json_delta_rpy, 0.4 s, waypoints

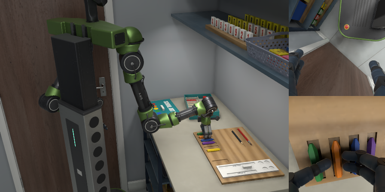R 434 -452 865, -9 -11 -99, -61 -78 14, 19, tips 0 -18 129, 12 18 131, -12 18 131. L 128 221 768, 21 0 -98, -98 0 -21, 126, tips 0 75 145, 12 -74 147, -12 -74 147. Base. Camera -927 -1320 1857, 64 65 -41, 70 -72 -4

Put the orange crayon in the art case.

{"right": {"position": {"x": -0.4, "y": 0.0, "z": -4.4}, "rotation": {"roll": 0.0, "pitch": -0.1, "yaw": 0.0}, "grip": 0.16, "thumb": {"thumb_x": 0.0, "thumb_y": -1.2, "thumb_z": 1.1}, "index": {"index_x": 0.0, "index_y": 0.1, "index_z": -0.1}, "middle": {"middle_x": 0.0, "middle_y": 0.1, "middle_z": -0.1}}, "left": {"position": {"x": 0.3, "y": 0.2, "z": -0.1}, "rotation": {"roll": -0.1, "pitch": -0.1, "yaw": 0.0}}}
